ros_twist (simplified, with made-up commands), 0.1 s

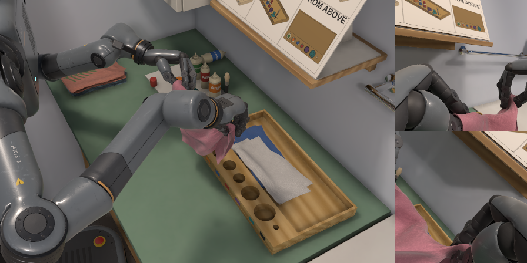R 532 -204 268, 20 14 -97, 82 51 24, 0, tips 15 38 124, 24 51 125, 6 50 125, -13 48 121. L 466 -60 289, 20 -78 -60, -94 1 -34, 0, tips 13 -44 122, 24 -49 124, 6 -53 126, -13 -48 121. Camera 261 -930 991, 19 70 -69, 96 -27 -1

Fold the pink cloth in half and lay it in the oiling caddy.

right_twist: {linear: {x: 0.000, y: 0.000, z: 0.000}, angular: {x: 0.00, y: 0.00, z: 0.00}}
right_gripper: {position: 0.000}
right_thumb: {thumb_x: 0.000, thumb_y: 0.000, thumb_z: 0.000}
right_index: {index_x: 0.000, index_y: 0.000, index_z: 0.000}
right_middle: {middle_x: 0.000, middle_y: 0.000, middle_z: 0.000}
right_ring: {ring_x: 0.000, ring_y: 0.000, ring_z: 0.000}
left_twist: {linear: {x: -0.012, y: -0.001, z: 0.053}, angular: {x: 0.47, y: -0.25, z: 0.00}}
left_gripper: {position: 0.000}
left_thumb: {thumb_x: 0.000, thumb_y: 0.000, thumb_z: 0.000}
left_index: {index_x: 0.000, index_y: 0.000, index_z: 0.000}
left_middle: {middle_x: 0.000, middle_y: 0.000, middle_z: 0.000}
left_ring: {ring_x: 0.000, ring_y: 0.000, ring_z: 0.000}
